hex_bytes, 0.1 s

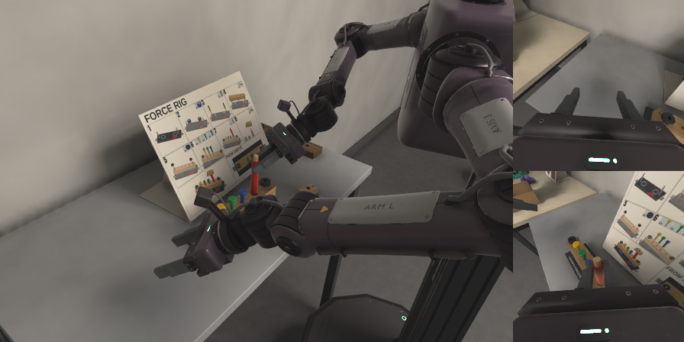R 23 529 815, -76 57 -30, -37 0 93, 17. L -129 525 499, -80 58 17, 21 0 98, 70. Base. Camera 684, 3 55 83, 100 -5 0

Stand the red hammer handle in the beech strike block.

7E67FD812800800800FF08008008008008008005DD800800800
